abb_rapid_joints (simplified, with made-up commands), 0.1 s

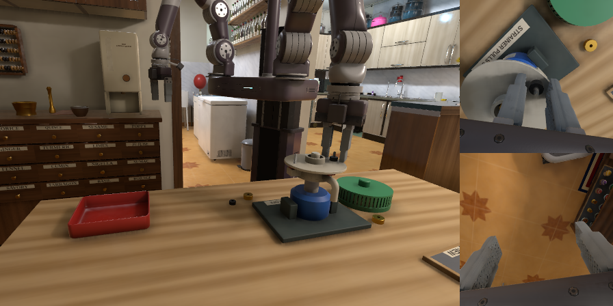R joints 15 9 27 124 0 20 -15, 321 -260 226, 0 0 -100, 0 100 0, 94. L joints 50 31 34 88 0 27 -38, 315 489 151, 0 0 -100, -19 98 0, 27. Torso joints 804. Base. Camera 873 717 305, -68 -68 -27, -72 70 3
T_ROB_R: MoveAbsJ [15.5,8.5,27.4,124.0,0.0,20.2,-15.5], v10, fine, tool0;
T_ROB_R: g_MoveTo 94.0;
T_ROB_L: MoveAbsJ [49.7,30.7,33.9,88.3,-0.2,27.2,-38.4], v10, fine, tool0;
T_ROB_L: g_MoveTo 27.4;
Set_torso [803.9];
Set_base [0.0,0.0,0.0];

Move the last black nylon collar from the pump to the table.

T_ROB_L: MoveAbsJ [49.6,30.6,33.8,88.3,-0.2,27.5,-38.3], v20, fine, tool0;
T_ROB_L: g_MoveTo 0.4;
